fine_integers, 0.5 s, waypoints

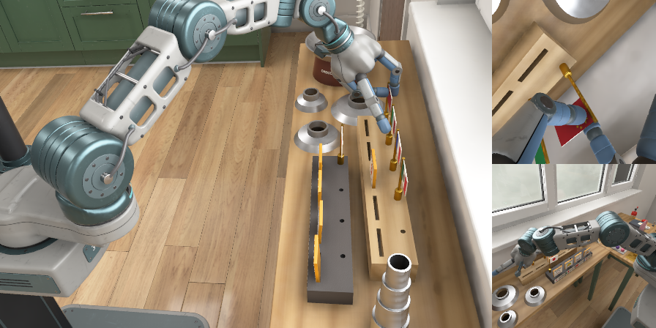R 692 394 133, 56 9 -82, 82 0 57, 0, tips 0 7 147, 124 0 137, 0 20 157, -126 0 136. Camera 588 -527 729, -18 74 -65, 98 14 -10
69228,39411,13298,18858,19287,6780,0,0,684,14653,12437,0,13709,0,2047,15738,-12604,0,13583

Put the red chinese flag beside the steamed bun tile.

67835,36950,17336,18953,19238,6629,0,0,778,14631,12611,0,13534,0,1270,15368,-12558,0,13574
